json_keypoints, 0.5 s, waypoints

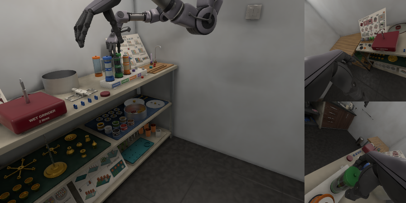R 409 -379 1017, 1 -1 -100, 58 82 0, 69, tips 15 4 124, 24 88 125, 5 89 125, -11 40 66, -27 38 59. L 553 285 1184, 0 0 -100, -100 0 0, 96, tips 15 12 123, 26 -105 124, 5 -106 125, -16 -106 122, -40 -102 103. Base. Camera 609 890 1252, -30 -86 -42, -94 34 -3
{"right": {"points": [407.9, -377.6, 1137.0, 383.2, -415.5, 1017.2, 434.6, -342.5, 1016.8], "thumb": [14.6, 4.2, 124.4], "index": [24.3, 88.1, 125.1], "middle": [5.0, 88.9, 124.9], "ring": [-11.3, 40.3, 65.8], "little": [-27.1, 37.7, 59.4]}, "left": {"points": [553.2, 284.9, 1304.0, 495.1, 284.8, 1184.1, 611.1, 284.9, 1184.0], "thumb": [15.0, 12.0, 123.1], "index": [25.9, -105.4, 124.4], "middle": [5.0, -106.2, 125.3], "ring": [-16.1, -106.3, 121.7], "little": [-39.7, -102.0, 103.2]}, "base": [0.0, 0.0, 0.000]}

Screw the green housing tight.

{"right": {"points": [407.6, -378.0, 1137.0, 396.0, -404.9, 1016.9, 421.3, -350.8, 1017.2], "thumb": [15.6, 13.6, 124.4], "index": [23.6, 79.4, 125.3], "middle": [5.0, 81.8, 125.1], "ring": [-11.4, 40.3, 65.7], "little": [-27.2, 37.7, 58.7]}, "left": {"points": [553.4, 285.5, 1304.1, 495.3, 285.3, 1184.1, 611.3, 285.4, 1184.1]}, "base": [0.1, 0.1, 0.000]}
